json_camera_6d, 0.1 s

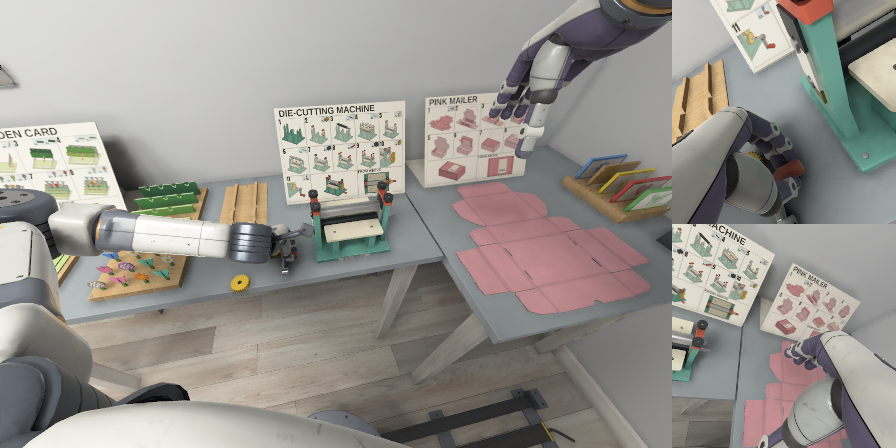R 232 -129 310, 0 69 72, 23 -71 67, 96, tips 15 -12 123, 21 106 124, 4 106 125, -13 107 122, -28 104 102. L -123 83 644, 19 65 74, 18 71 -68, 12, tips 16 -34 123, 24 -61 125, 6 -62 125, -10 -43 56, -22 -41 51. Base. Camera 540, 0 -69 -72
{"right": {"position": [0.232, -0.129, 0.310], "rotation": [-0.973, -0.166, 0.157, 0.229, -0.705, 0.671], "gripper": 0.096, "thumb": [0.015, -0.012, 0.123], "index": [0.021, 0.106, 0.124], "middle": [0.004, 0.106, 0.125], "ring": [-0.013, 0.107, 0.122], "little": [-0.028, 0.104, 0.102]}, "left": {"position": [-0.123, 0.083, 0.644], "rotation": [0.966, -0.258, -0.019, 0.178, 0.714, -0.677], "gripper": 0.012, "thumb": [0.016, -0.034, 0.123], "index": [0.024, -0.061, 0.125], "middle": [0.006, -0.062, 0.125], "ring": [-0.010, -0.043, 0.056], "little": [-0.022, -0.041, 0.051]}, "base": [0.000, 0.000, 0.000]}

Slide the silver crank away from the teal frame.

{"right": {"position": [0.232, -0.129, 0.311], "rotation": [-0.973, -0.166, 0.157, 0.229, -0.705, 0.671], "gripper": 0.096, "thumb": [0.015, -0.012, 0.123], "index": [0.021, 0.106, 0.124], "middle": [0.004, 0.106, 0.125], "ring": [-0.013, 0.107, 0.122], "little": [-0.028, 0.104, 0.102]}, "left": {"position": [-0.123, 0.084, 0.645], "rotation": [0.966, -0.258, -0.019, 0.178, 0.714, -0.677], "gripper": 0.016, "thumb": [0.016, -0.032, 0.123], "index": [0.024, -0.064, 0.125], "middle": [0.006, -0.065, 0.125], "ring": [-0.010, -0.043, 0.056], "little": [-0.021, -0.040, 0.052]}, "base": [0.000, 0.000, 0.000]}
